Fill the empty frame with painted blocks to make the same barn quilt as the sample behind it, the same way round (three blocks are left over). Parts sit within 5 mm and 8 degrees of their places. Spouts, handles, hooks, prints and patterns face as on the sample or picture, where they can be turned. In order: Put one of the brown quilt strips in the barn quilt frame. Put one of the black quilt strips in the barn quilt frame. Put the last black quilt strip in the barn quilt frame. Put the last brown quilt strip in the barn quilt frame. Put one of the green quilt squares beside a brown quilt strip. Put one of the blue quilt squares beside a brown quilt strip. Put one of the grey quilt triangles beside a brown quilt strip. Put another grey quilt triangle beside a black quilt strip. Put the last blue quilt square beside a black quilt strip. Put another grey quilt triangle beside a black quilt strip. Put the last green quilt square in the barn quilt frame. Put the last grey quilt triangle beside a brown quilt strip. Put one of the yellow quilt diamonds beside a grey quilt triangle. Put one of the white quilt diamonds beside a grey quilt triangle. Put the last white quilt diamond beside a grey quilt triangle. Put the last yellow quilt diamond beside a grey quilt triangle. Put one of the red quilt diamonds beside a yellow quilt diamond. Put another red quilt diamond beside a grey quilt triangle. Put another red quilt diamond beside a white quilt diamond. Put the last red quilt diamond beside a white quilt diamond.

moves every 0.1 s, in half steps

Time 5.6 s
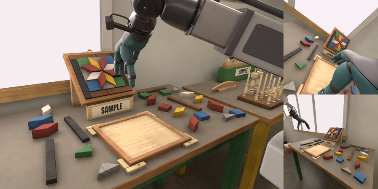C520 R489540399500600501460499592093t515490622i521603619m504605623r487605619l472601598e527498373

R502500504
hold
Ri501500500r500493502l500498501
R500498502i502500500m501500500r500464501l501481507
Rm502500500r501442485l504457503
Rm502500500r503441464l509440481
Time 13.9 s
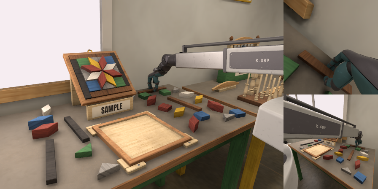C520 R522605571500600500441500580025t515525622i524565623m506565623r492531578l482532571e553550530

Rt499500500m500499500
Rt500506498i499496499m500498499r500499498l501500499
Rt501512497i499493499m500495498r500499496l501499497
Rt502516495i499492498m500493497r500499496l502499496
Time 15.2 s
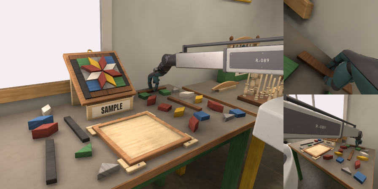C520 R522605572500600500441500580022t515527622i524563623m507564622r492528567l484530559e553550530

Rr499500497l500501499
R502486500
R504466496
R507454484
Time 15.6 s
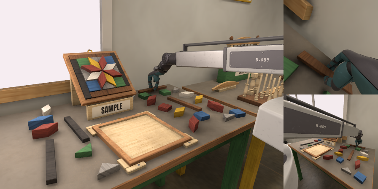C520 R522602571500600500441500580022t515527622i524563623m507564622r492528565l483531557e554547529

R514454465r500501498
R524462443
R531472423
R534478408
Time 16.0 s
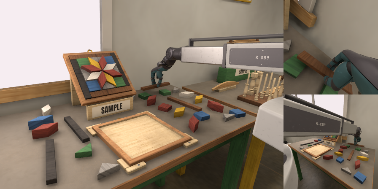C520 R527594559500600500441500581022t515527622i524563623m507564622r492529564l483531557e559540517

R530480405
R526484401
R520490399498502500500
R512494397
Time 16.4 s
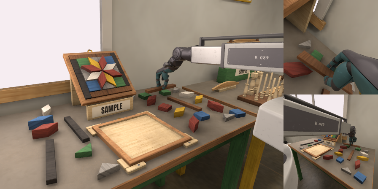C520 R532590537500600500441499581022t515527622i524563623m507564622r492529564l483531557e565537496

R506496398
R497500396
R489502396t503516495l501500500
R482504399
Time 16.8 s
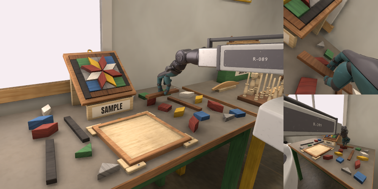C520 R531590514500600500442499581022t515527622i524564623m507564622r492529564l483531557e566536474

R474506401498502500500
R466508403
R458508408
R448508412
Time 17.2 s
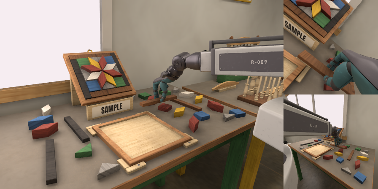C520 R524591492500600500442499582022t516527622i524564623m507564622r492529564l483531556e561537455

R442508416
R436510421
R431510423
R427510429
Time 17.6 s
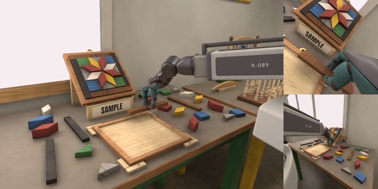C520 R509593474500600500442500582022t516527622i524564623m507564622r492529564l483531556e550539441

R423510433
R421510439
R424510445498502502500
R434510457
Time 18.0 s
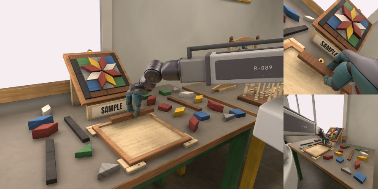C520 R492596460499600500443500582022t516527622i524564623m507564622r492529564l483531556e534541430

R449508468500500500500
R467506483
R488502495
hold
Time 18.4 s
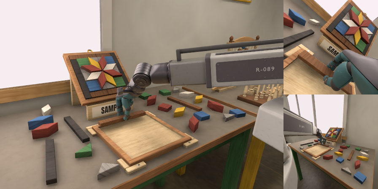C520 R484597455500600500443499582022t516527622i524564623m507564622r492529564l483531556e527542426

hold
hold
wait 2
R500500504
hold
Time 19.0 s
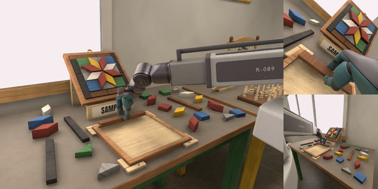C520 R484597455499600500443499582022t516527622i524564623m507564622r492529564l483531556e527542426

hold
hold
R500504504498498500500
R500508504498496500500
R500510504498496500500
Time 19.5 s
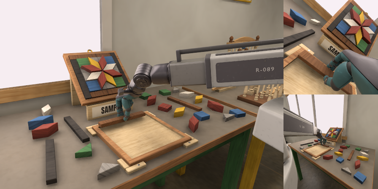C520 R484599455499600499441500581022t516527622i524564623m507564622r492529564l483531556e527543427

R502510502
R502510502500498500500
R500508502
R500506504
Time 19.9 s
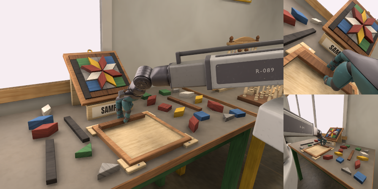C520 R484601455499600499441500580022t516527622i524564623m507564622r492529564l483531556e527545427

hold
R502500502
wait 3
R500500502t501508498i499496499m499497499r500500499
R498502502t500499500i500499500m500499500r500500499l499500500
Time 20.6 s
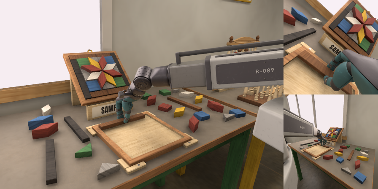C520 R484601455499600499441500580023t516526622i524564623m506564623r492529564l483531556e527545427

R498500500i500501500m500501500r499500500l499500500
R498500500r499500500l501500500
Rt500500499i500501500m500502500r500500501l501500500
Rt500499500i500501500r501500500
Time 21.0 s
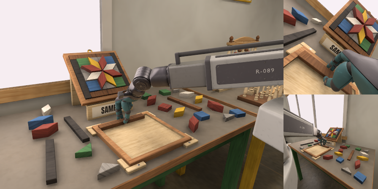C520 R483601455500600499441500580026t516524622i524565623m506565622r492529565l483531556e527545427

R500498502t500496500i500507500m500506500r500500501l500500501
R500492502t500493500i500513500m500512500r500500503l500499505
R498476500500498500500t499491500i500512499m500513500r499501510l500501510
R494464494500494500500t499492500i500509499m500509500l500501506
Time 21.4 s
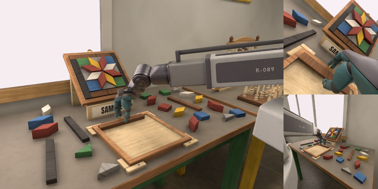C520 R483598455500600499440500580047t516516622i524578623m506578623r492529572l482531563e526544427

R483468481500486500500t499496500l500501503
R472482465500478500500t500499500r500501503l500500505
R462492454500470500500r500502503l500501506
R453496444500464500500r500501502l500501502
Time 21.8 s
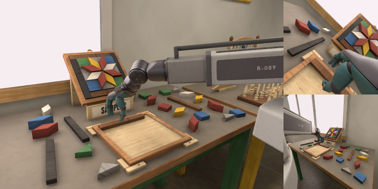C520 R476594446500600500426500567051t515514622i524581623m507580623r491531577l482531568e524540423

R449498442498464500500r500501502l500501502
R449500440498462502500r500500501l500501502
R449500440500462502500
R449500438500462500500
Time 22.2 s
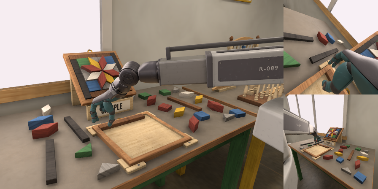C520 R465594432500600501410500544051t515514622i524581623m507580623r491531578l482532570e516540418

R449500438498462500500l500500501
R449502438498460502500
R449504440498460502500
R449506440498462500500
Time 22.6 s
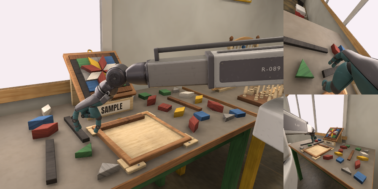C520 R453595418500600500401500515051t515514622i524581623m507580623r491531578l482532570e507540414

R449506440498462500500
R449506440498462502500
R449508438498462502500
R451510440500462500500
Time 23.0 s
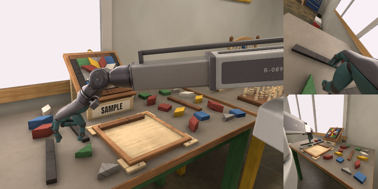C520 R442597405500600501401500487051t515514622i524581623m506580623r491531579l482532570e495542409

R451510444498462500500
R456510446498466500500
R464510458498472502500
R475506471498480502500
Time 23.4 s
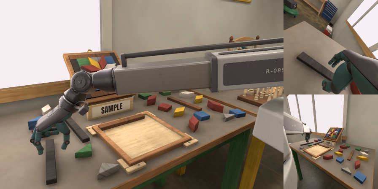C520 R433599394500600501407500463051t515514622i524581623m506580623r491531579l482532570e483544404

R487502485498490500500
hold
hold
hold
R500514504500500500500t500501500i499496500m500499500
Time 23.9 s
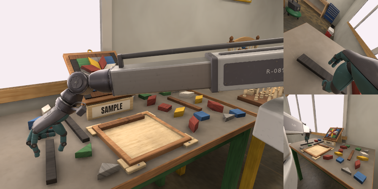C520 R432599392500600500408500461051t515514622i524581623m506580623r491531579l482532570e481545404

R500528504t500505500i499493500m500495500
R502528504t500508500i500490500m500492500
R502520502t500510500i500489500m500490500
Ri500490500m500489500
